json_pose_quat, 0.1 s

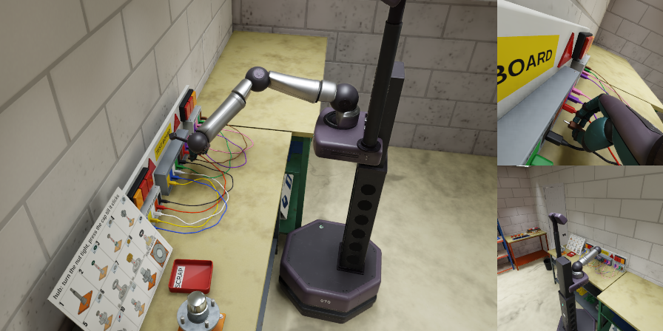R 647 193 918, 28 -9 -95, 5 -99 11, 7, tips 15 37 124, 24 58 125, 7 59 125, -10 43 56, -22 42 51. Base. Camera 54 1603 2070, 19 -76 -62, -97 -24 0
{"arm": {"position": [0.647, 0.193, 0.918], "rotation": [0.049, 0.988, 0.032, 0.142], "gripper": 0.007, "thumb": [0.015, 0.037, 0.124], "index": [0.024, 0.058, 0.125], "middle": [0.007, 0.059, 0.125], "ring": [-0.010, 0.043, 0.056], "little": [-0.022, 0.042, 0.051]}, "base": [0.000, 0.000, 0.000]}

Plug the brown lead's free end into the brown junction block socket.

{"arm": {"position": [0.658, 0.194, 0.922], "rotation": [0.050, 0.997, 0.030, 0.059], "gripper": 0.000, "thumb": [0.018, 0.059, 0.115], "index": [0.021, 0.046, 0.120], "middle": [0.006, 0.049, 0.120], "ring": [-0.010, 0.044, 0.055], "little": [-0.021, 0.041, 0.051]}, "base": [0.000, 0.000, 0.001]}
